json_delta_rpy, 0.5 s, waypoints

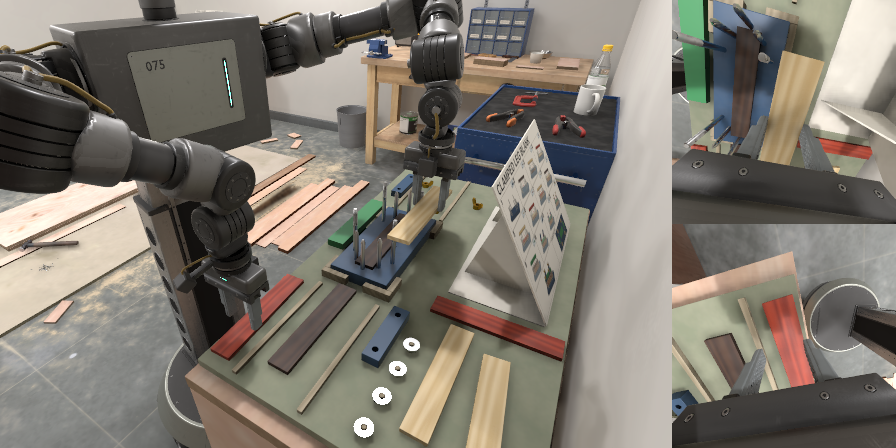R 417 -120 69, 0 0 -100, -97 -23 0, 53. L 520 296 183, 1 0 -100, 97 25 1, 44. Base. Camera 918 -343 600, -62 57 -54, 69 73 -2

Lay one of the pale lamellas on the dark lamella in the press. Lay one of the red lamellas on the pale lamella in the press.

{"right": {"position": {"x": -0.5, "y": 0.4, "z": 0.0}, "rotation": {"roll": -0.1, "pitch": -0.1, "yaw": 0.0}}, "left": {"position": {"x": -92.0, "y": 8.5, "z": -13.5}, "rotation": {"roll": 0.0, "pitch": 0.5, "yaw": 0.0}, "grip": 0.31}, "base": {"forward": 0.2, "left": 0.0, "turn_left": 0.0}}
